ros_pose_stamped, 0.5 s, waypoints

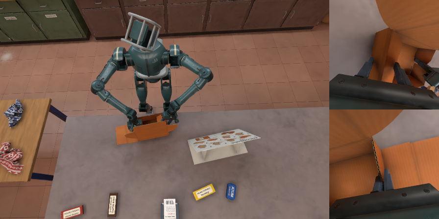R 566 -107 24, 36 6 -93, 15 -99 0, 3. L 513 118 68, 30 -39 -87, 14 -89 44, 56. Base. Camera 1012 161 1414, -42 -3 -91, 2 100 -4
right_pose: {position: {x: 0.5659, y: -0.1067, z: 0.0244}, orientation: {x: -0.980, y: -0.074, z: -0.183, w: 0.016}}
right_gripper: {position: 0.0027}
left_pose: {position: {x: 0.5129, y: 0.1182, z: 0.0680}, orientation: {x: 0.962, y: 0.105, z: 0.132, w: 0.215}}
left_gripper: {position: 0.0558}
base: {forward: 0.0000, left: 0.0000, turn_left: 0.000}

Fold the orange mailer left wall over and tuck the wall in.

right_pose: {position: {x: 0.5665, y: -0.1072, z: 0.0105}, orientation: {x: -0.977, y: -0.073, z: -0.199, w: 0.019}}
right_gripper: {position: 0.0000}
left_pose: {position: {x: 0.5284, y: 0.1235, z: 0.0352}, orientation: {x: 0.981, y: 0.083, z: 0.175, w: -0.030}}
left_gripper: {position: 0.0418}
base: {forward: 0.0000, left: 0.0001, turn_left: 0.000}
